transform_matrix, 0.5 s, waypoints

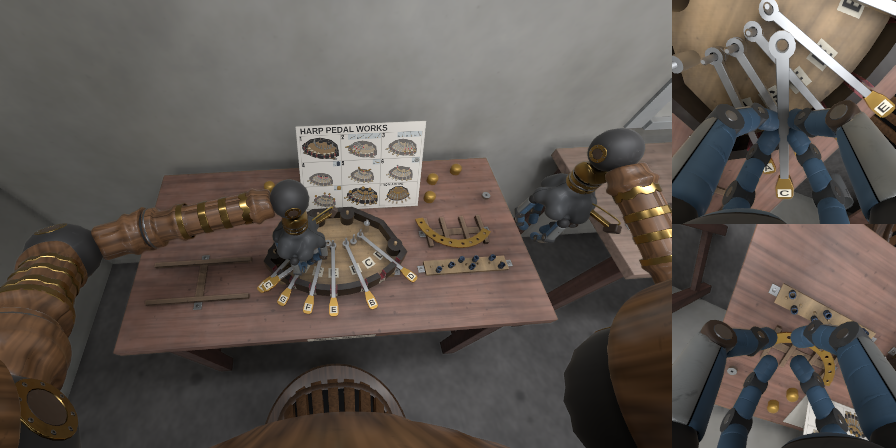R 494 -574 222, 0 0 -100, 31 95 0, 28, tips 0 -24 179, 24 0 179, 0 24 179, -24 0 179. L 489 56 128, -3 -1 -100, -21 -98 2, 12, tips 0 16 177, 16 -2 177, 3 -15 176, -14 2 176. Base. Head -4 58. Camera 105 -8 934, 52 -4 -85, -8 -100 0
right matrix: -0.952 0.306 0.001 0.494 0.306 0.952 -0.005 -0.574 -0.002 -0.004 -1.000 0.222; gripper: 0.028; thumb: 0.000 -0.024 0.179; index: 0.024 0.000 0.179; middle: 0.000 0.024 0.179; ring: -0.024 0.000 0.179
left matrix: 0.977 -0.213 -0.026 0.489 -0.214 -0.977 -0.014 0.056 -0.022 0.020 -1.000 0.128; gripper: 0.012; thumb: 0.000 0.016 0.177; index: 0.016 -0.002 0.177; middle: 0.003 -0.015 0.176; ring: -0.014 0.002 0.176
base: 0.000 0.000 0.000
head: -0.076 1.013

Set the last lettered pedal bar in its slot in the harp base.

right matrix: -0.952 0.306 0.001 0.494 0.306 0.952 -0.005 -0.574 -0.003 -0.004 -1.000 0.222; gripper: 0.029; middle: 0.000 0.025 0.179
left matrix: 0.893 0.449 -0.024 0.496 0.449 -0.893 -0.019 -0.039 -0.030 0.006 -1.000 0.137; gripper: 0.000; thumb: 0.001 -0.002 0.165; index: -0.009 0.016 0.159; middle: -0.007 0.010 0.160; ring: 0.009 -0.015 0.160
base: 0.000 0.001 0.000
